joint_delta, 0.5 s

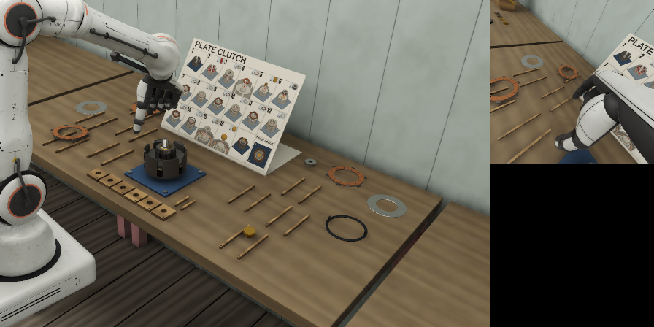R joints -6 2 117 31 51 -67, 541 190 103, -17 20 -97, 80 59 -2, 70, tips 22 4 177, 21 129 178, 9 62 105, -14 57 94, -31 56 85. Torso joints 391. Base. Camera -289 -957 802, 64 57 -51, 70 -71 7

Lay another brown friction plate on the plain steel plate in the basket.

R358643348439372702499t500500500i500500500m500500500r500500500l500500500 B500500500
